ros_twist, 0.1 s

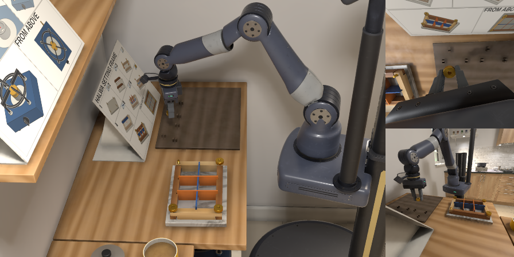R 587 42 977, 1 0 -100, 50 -86 1, 28. Base. Camera -83 1519 2138, 29 -74 -61, -94 -34 -4

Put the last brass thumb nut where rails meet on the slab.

twist: {linear: {x: -0.061, y: 0.111, z: -0.001}, angular: {x: -0.01, y: 0.00, z: 1.82}}
gripper: {position: 0.000}
cmd_vel: {linear: {x: 0.000, y: 0.000}, angular: {z: 0.00}}
